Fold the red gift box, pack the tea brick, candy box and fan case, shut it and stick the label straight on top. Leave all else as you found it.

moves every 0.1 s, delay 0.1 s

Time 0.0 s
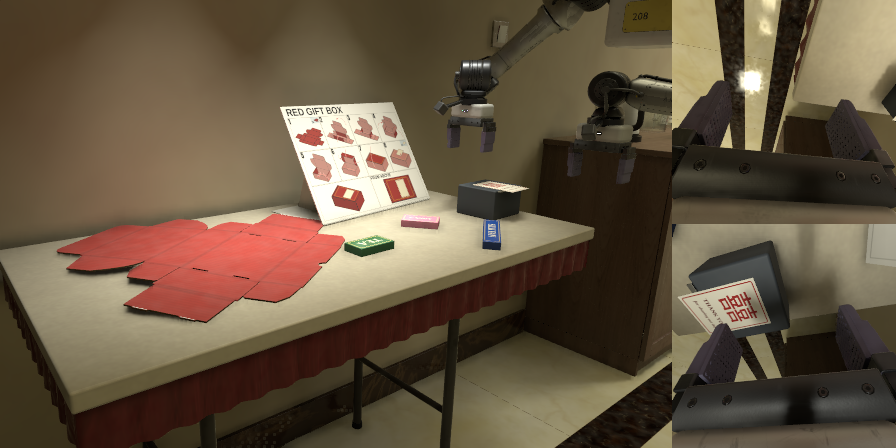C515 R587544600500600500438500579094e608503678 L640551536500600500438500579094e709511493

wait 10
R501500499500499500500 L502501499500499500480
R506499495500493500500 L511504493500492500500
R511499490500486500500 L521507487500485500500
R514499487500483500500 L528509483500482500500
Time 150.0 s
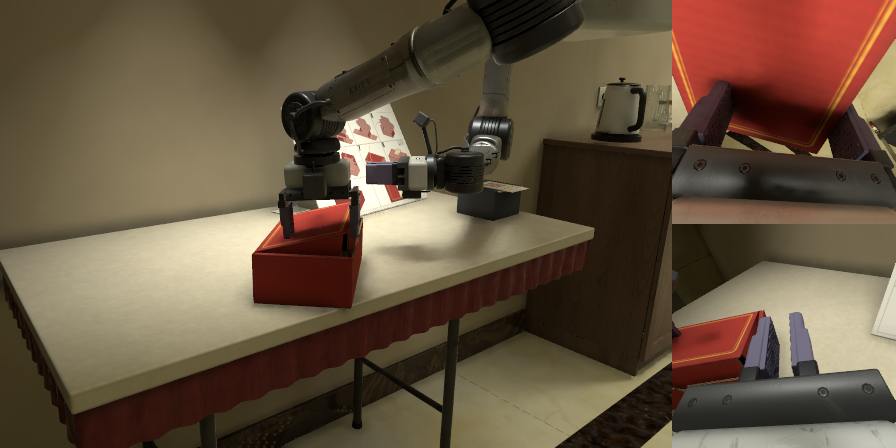C515 R516544513401505515515502599015e595535581 L496560457507600500599493489094e552481411

hold
L509513499499500491506
hold
R503500502
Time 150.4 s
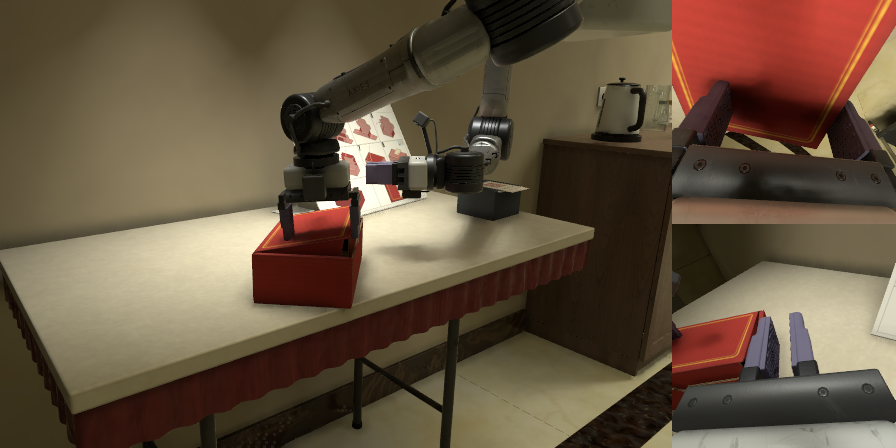C515 R516544513401505515515502599015e595535581 L496560457508600500599492489094e552481411

hold
hold
R502501501
hold
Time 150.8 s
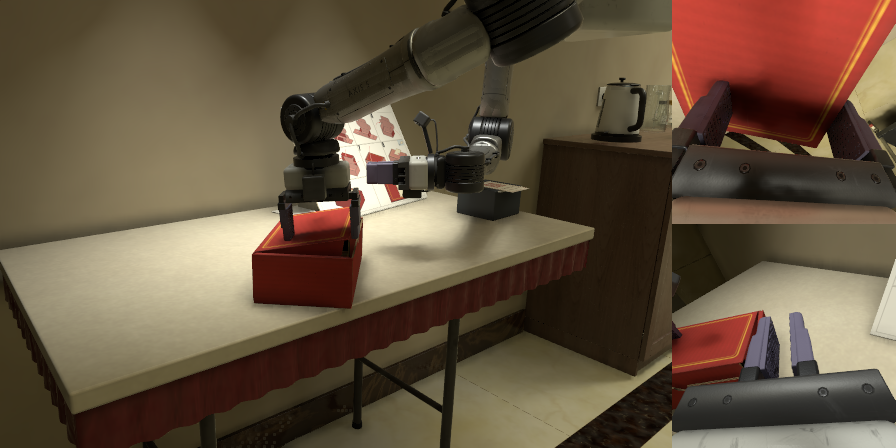C515 R517544513401505515515502599015e595535581 L496560457508600500599492489094e552481411

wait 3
L508503499499500494500
L509494499499500497500
R502500500 L513487499500500501500
L516483499501500505500e511488481
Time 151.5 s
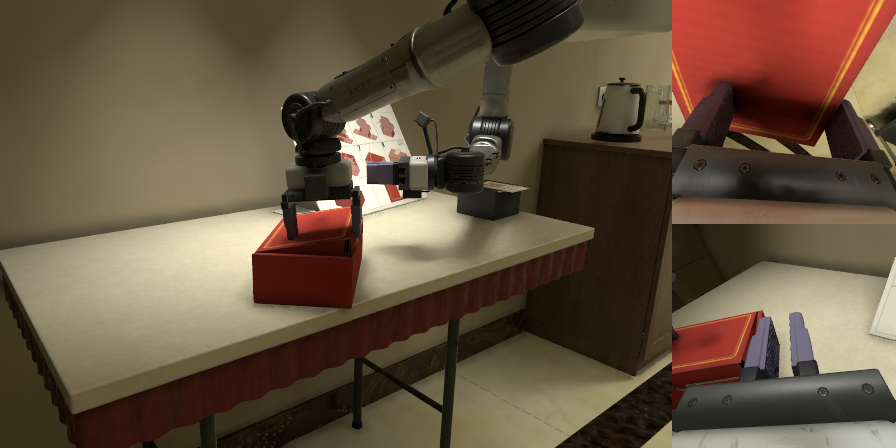C515 R517545513401505515515502599015e595535581 L498559456510600499599490489090e552480410

L522487497501500505500
L527493496500500504500
L531496497500500503500
L529496497501500502500
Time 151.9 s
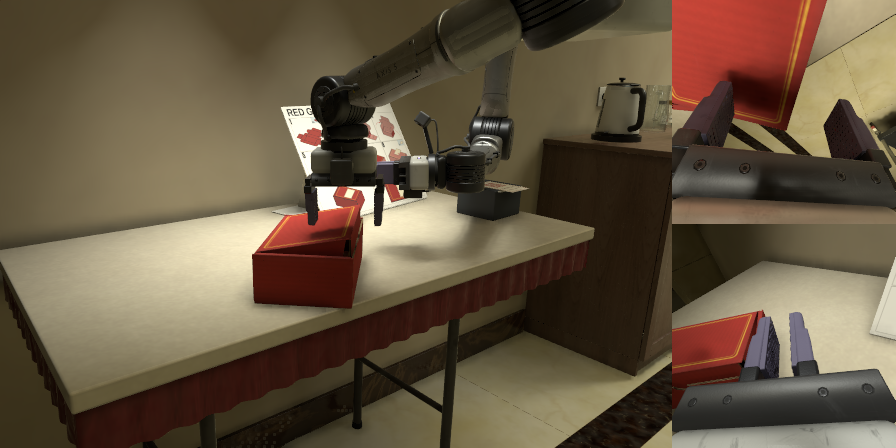C515 R517544513401505515515502599015e595534581 L507554455503600500599497489090e559476402

L517498498501500501500
L506500499
L500500501500500500500
hold
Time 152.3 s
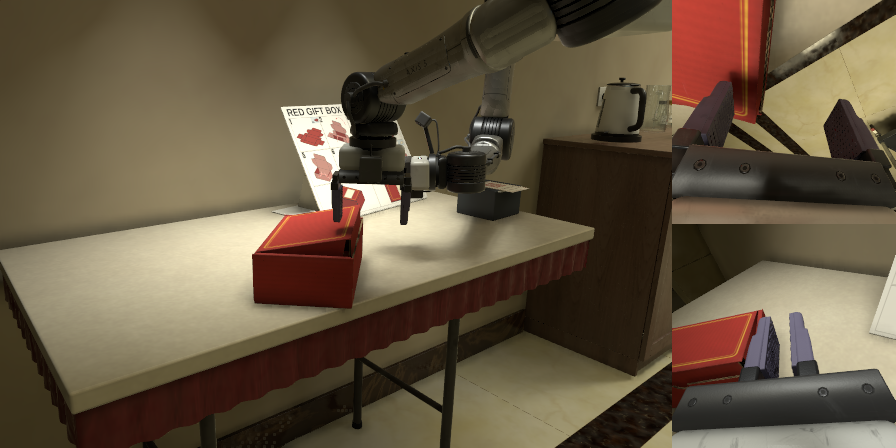C515 R517544513401505515515502599015e595534581 L515553455500600500599500489090e564476397

L500501500
L500507500
L500513501
L501514501
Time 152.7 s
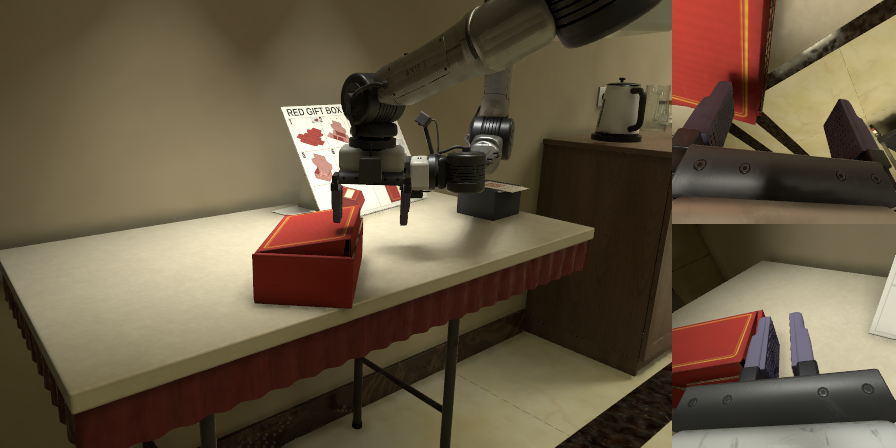C515 R517544513401505515515502599015e595534581 L515554455500600500599500489090e564476397

L501512500
L501511499
L500511499
L500507500
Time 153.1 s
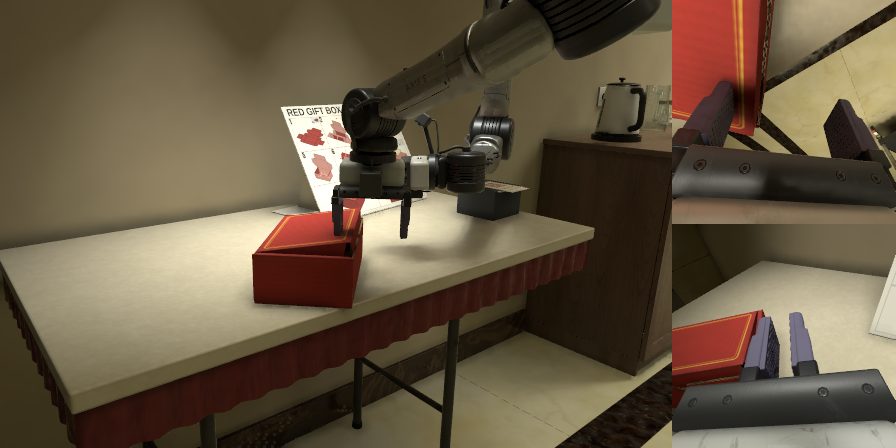C515 R517544513401505515515502599015e595534581 L515559455500600500599500489090e564479399

L500503500
hold
hold
L500504500
L500508500
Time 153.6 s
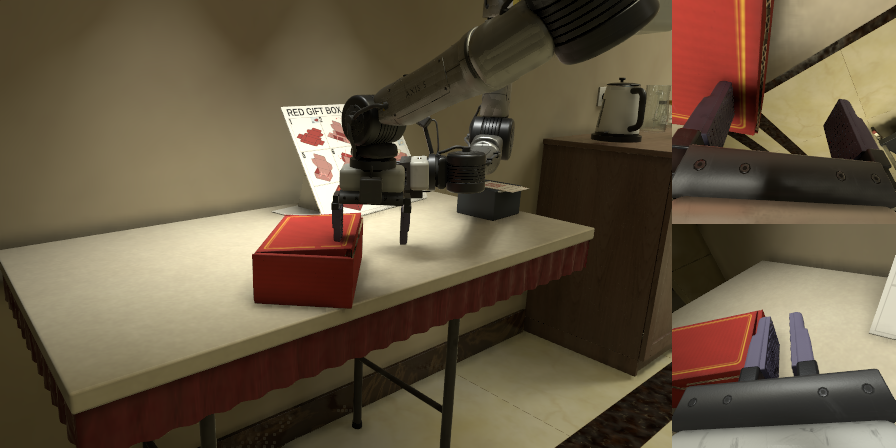C515 R517544513401505515515502599015e595534581 L515561455500600500599500489090e564480399

L500510500
L500509500
L500506500
hold
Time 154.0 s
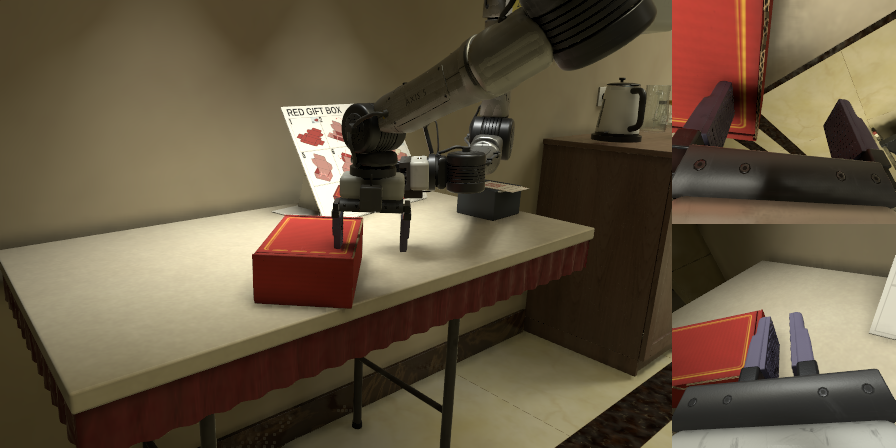C515 R517544513401505515515502599015e595534581 L515564455500600500599500489090e564481400

hold
R498498506500500500486 L505484505502497499460
R497496512 L511470511504494498460
R497496515 L518473520506490496460e504491492
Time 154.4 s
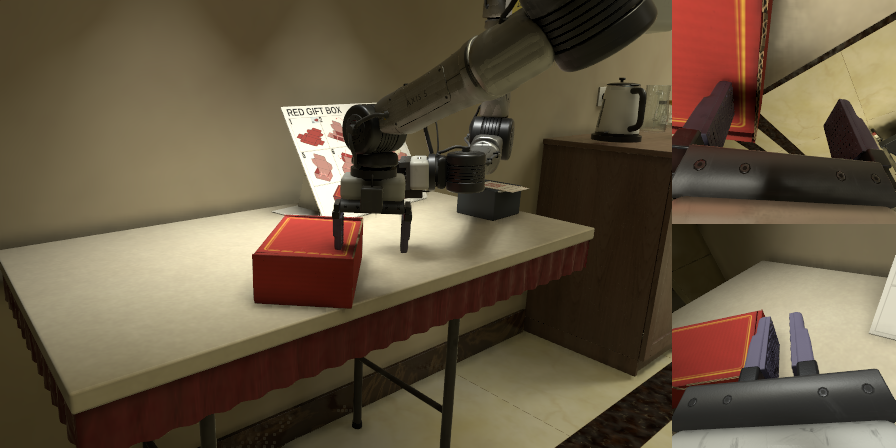C515 R517544514401505515515502599015e595534582 L516562456500600501600500491090e565481399

R497496516 L526487526508487495500
R497495516 L529494530510485495500
R497496515e497499514 L530495530510485494460
R497496514 L529495528510485494460
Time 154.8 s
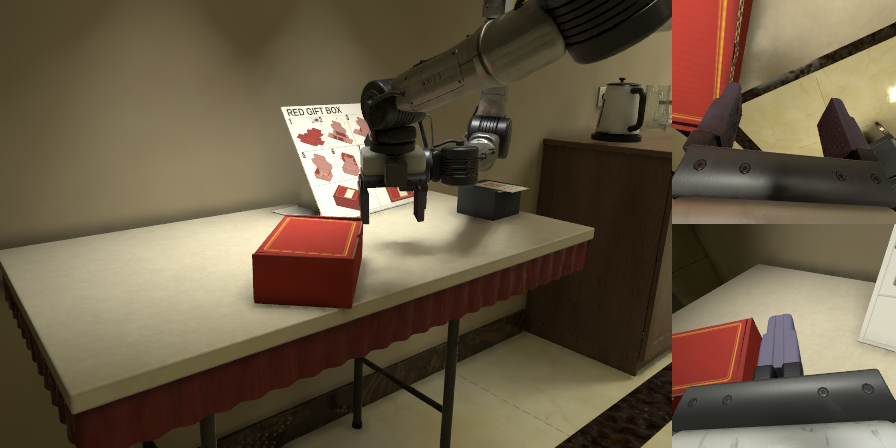C515 R515542521401505515515502599000e595534588 L526554466505599513600494508071e568480397

R496495515 L527495529510485495468
R496495515 L528495529510485495500
R497496515 L529495530510485495500
R497496515 L528495529510485495500
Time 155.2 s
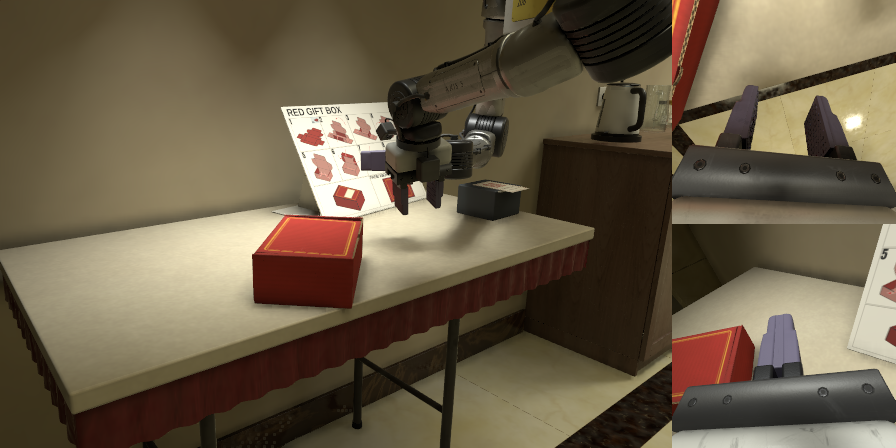C515 R514540528401505515515502599000e595534595 L539552480508595530594483531039e574486397

R497496515 L528495529510485495500
R496496515 L528495529510486495500
R496495514 L528495529510486494500
R496495515 L527494529510485494500
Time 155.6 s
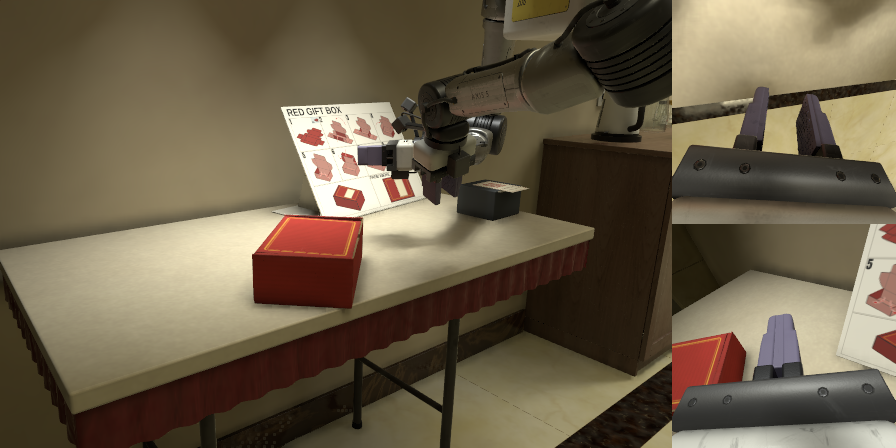C515 R512539533401505515515502599000e595533599 L550550490507590543585472545030e579491397

R497495515 L527494529510485495500e516517506
R497496515 L528494529510485495500
R497496514 L527494529510485495500
R497496515 L527495528509485495500
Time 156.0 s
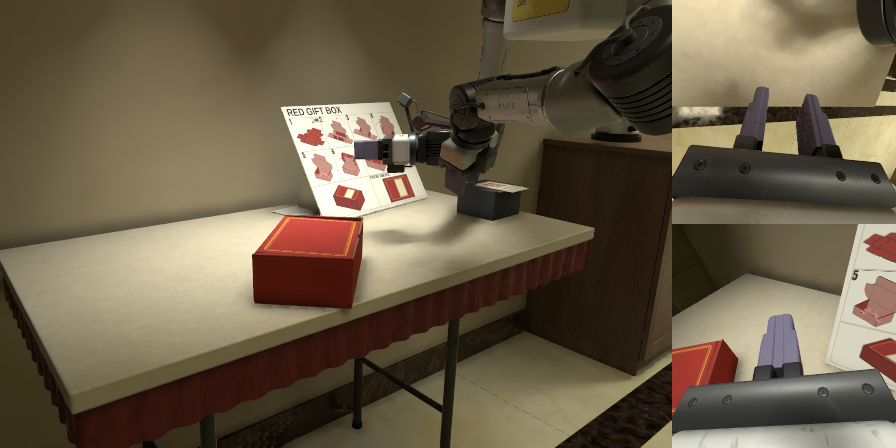C515 R511536539401505515515502599000e595532605 L561547503502582557571458557030e586498400

R497495515e497496514 L527495528509485495500
R497496515 L527495529510485495500
R496496515 L526496528510485495500
R497496515 L527497528510485495500
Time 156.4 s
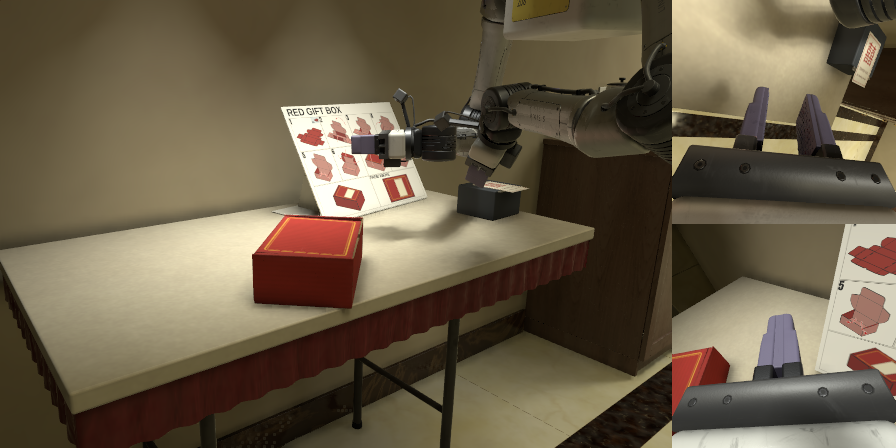C515 R509535546401505515515502599000e594530610 L573545515494574567553445565030e598509405

R497495515 L527499528510485495500
R497495514 L526502528510485495500
R496496514 L526504527509485495500
R496496514 L526505527509485495500
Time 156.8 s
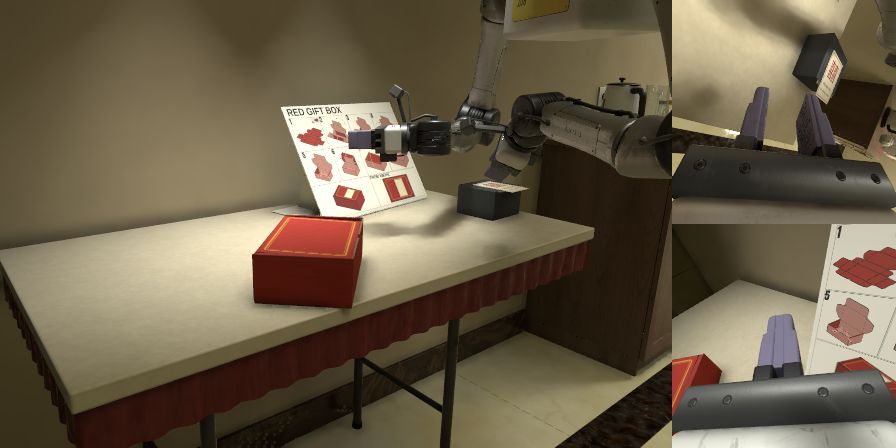C515 R508533553401505515515502599000e594528617 L585545529482563576531431565030e622520418

R497495515 L527506527510485495500
R497495515 L526507527510485496500
R497496515e497493514 L526507526509485496500
R496496515e496493514 L526506526509485495500
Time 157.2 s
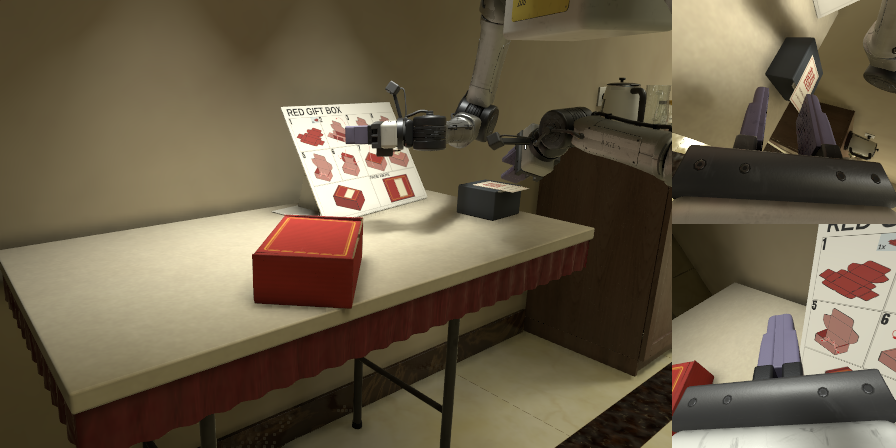C515 R506530559401505515515502599000e594525623 L596548540469554578512421559030e647521431

R496495515 L526506527510485495500
R497495515 L526507527510485495500
R497496515 L526507526510485495500
R497496515 L526507526509485495500
